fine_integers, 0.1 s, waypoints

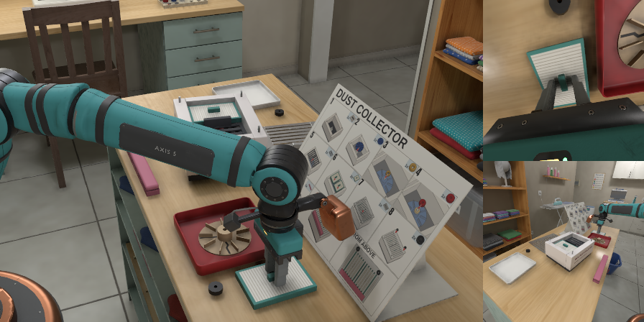R 457 -741 29, 0 0 -100, 39 92 0, 32. Camera -144 -1240 775, 60 59 -54, 70 -71 1
45676,-74141,2880,-6297,-30776,58,3167

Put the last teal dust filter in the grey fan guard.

45732,-74184,2894,-6298,-30782,60,3167
